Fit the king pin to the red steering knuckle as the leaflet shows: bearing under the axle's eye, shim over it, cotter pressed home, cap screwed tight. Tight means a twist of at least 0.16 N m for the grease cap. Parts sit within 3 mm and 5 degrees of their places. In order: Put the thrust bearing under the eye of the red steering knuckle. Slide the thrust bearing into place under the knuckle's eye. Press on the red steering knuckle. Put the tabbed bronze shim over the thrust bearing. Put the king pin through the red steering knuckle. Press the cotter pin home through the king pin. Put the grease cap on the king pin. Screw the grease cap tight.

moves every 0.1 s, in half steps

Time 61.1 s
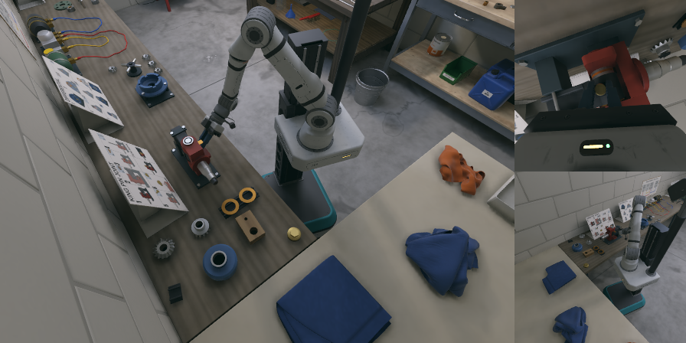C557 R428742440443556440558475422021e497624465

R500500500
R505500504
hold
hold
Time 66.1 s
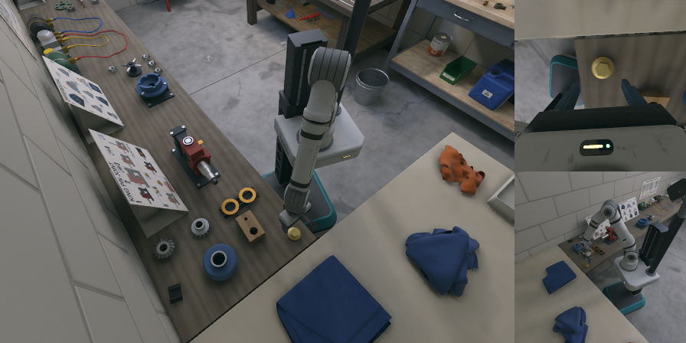C557 R529752348503600499426502433078e543616398

R509524476501466506500
R503510490500482503500
R500502497
R500500500
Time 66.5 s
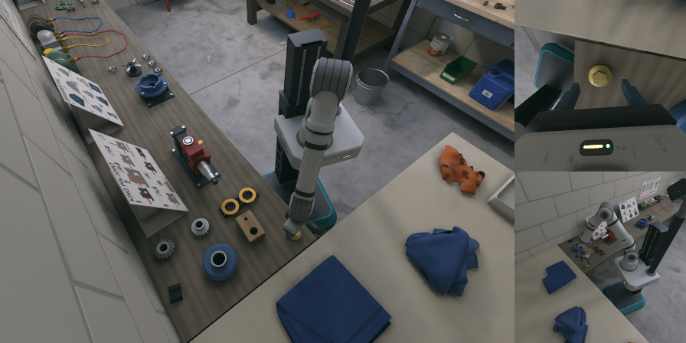C557 R530755345500600501438501421078e544619394

hold
R502502501500500500487
R502520501
R502542501499500502500
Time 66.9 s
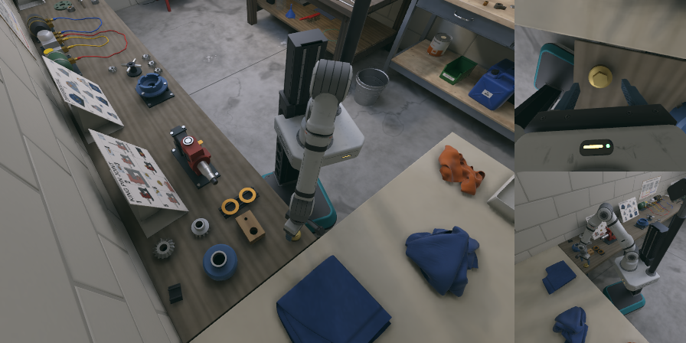C557 R530757345500600500438501421074e543619393

R500552500
R502546501
R502538501
R500532500
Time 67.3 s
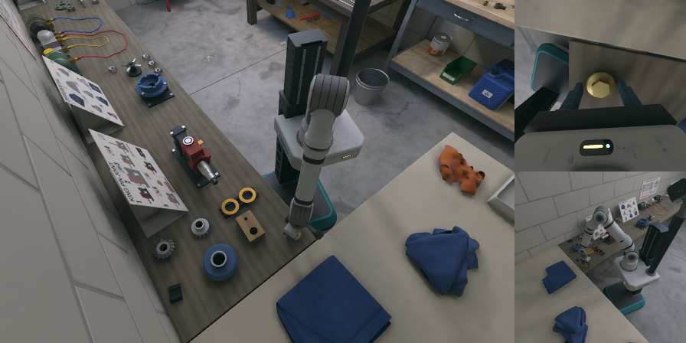C557 R531767345500600500438500421065e542625386

R498520499
R500508500
hold
R500500500498500499478
